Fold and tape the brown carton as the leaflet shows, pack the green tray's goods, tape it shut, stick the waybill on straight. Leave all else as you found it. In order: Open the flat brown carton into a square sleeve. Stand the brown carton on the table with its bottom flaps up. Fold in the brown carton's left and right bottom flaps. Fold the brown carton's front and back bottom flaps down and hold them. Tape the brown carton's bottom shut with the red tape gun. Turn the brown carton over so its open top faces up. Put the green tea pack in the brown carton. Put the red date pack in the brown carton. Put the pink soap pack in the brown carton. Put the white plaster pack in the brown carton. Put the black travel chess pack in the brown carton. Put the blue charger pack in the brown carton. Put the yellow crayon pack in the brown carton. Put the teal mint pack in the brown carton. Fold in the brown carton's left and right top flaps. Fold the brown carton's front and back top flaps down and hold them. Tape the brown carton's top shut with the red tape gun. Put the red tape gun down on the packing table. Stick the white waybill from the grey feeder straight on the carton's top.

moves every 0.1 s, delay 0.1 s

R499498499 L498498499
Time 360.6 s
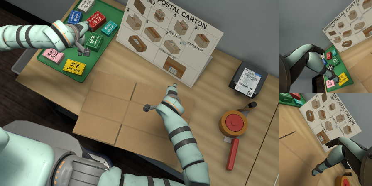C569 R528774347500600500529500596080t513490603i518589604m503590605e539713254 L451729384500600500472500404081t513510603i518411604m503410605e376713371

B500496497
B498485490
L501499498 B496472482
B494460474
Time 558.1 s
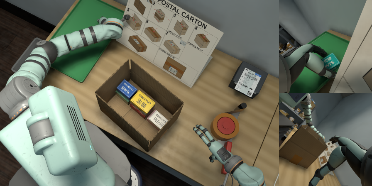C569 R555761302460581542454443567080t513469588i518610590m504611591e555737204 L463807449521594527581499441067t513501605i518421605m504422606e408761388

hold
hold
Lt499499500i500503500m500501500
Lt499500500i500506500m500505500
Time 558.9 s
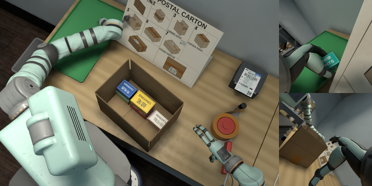C569 R555761302460581542454442567080t513469588i518610590m504611591e555737204 L463807449521594527581499441061t513503604i518430605m504428605e408762387

Li500505500m500505500
Li500505500m500505500
Li500505500m500504500
Lt500499500i500505500m500505500
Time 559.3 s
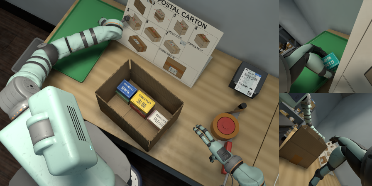C569 R555761302460581542454442567080t513469588i518610590m504611591e555737204 L463807449521594527581499441055t513502604i518436605m504434605e408762387

Li500505500m500505500
Li500505500
Li500499500m500505500
Lm500504500
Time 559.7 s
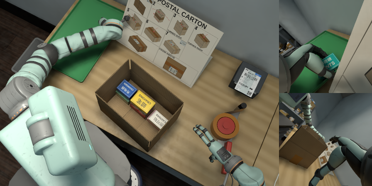C569 R555761302460581542454443567080t513469588i518610590m504611591e555737204 L463807449521594527581499441051t513503604i518439605m504439605e408762387

Lm500505500
Lt500498500i500501500m500499500
Lt500493501i500504500m500500499
Lt500489501i500507499m500501499
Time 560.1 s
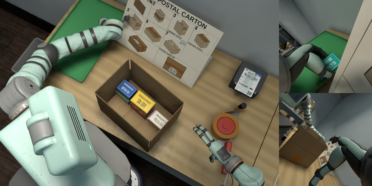C569 R555761302460581542454442567080t513469588i518610590m504611591e555737204 L463807449521594527581499441049t513501604i518439605m504441605e408762387

Lt500487501i500507499m500503499
hold
Li500507498m500504499
hold
hold
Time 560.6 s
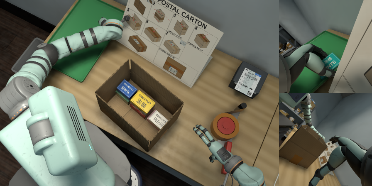C569 R555761302460581542454443567080t513469588i518610590m504611591e555737204 L463807449521594527581499441045t513498605i518441605m504442604e408762387

Li500506499m500503500
Lt499489500
hold
Lm500503499
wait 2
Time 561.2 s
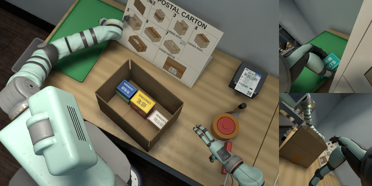C569 R555761302460581542454442567080t513469588i518610590m504611591e555737204 L463807449521594527581499441045t513498605i518440605m504442605e408762387

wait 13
Lt500490500
hold
hold
hold
hold
hold
hold
hold
hold
hold
Le502504496
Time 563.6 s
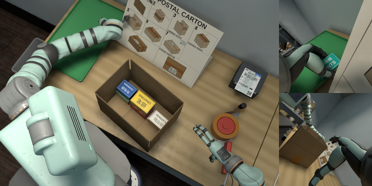C569 R555761302460581542454443567080t513469588i518610590m504611591e555737204 L463807449521594527581499441045t513498605i518440605m504442605e408762387

hold
L499500500e502505496
Li499506499e502504496
hold
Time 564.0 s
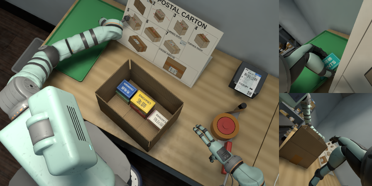C569 R555761302460581542454442567080t513469588i518610590m504611591e555737204 L463807449521594527581499441045t513498605i518440605m504442605e409764385

hold
Li500506499
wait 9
L499496499
L499481499500501500500e500502498
L499465498e500501499
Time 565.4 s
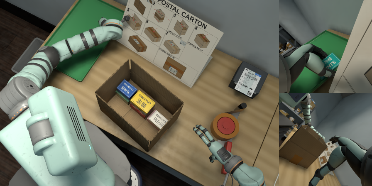C569 R555761302460581542454443567080t513469588i518610590m504611591e555737204 L463806449521594527580499441043t513497605i518441605m504442605e409765384

L500460491500505500500t500489500i500508499m500506499e497499501
L503461484500509500500e494500500
L504465477500513500500e492502498
L505469472499516500500e490503497
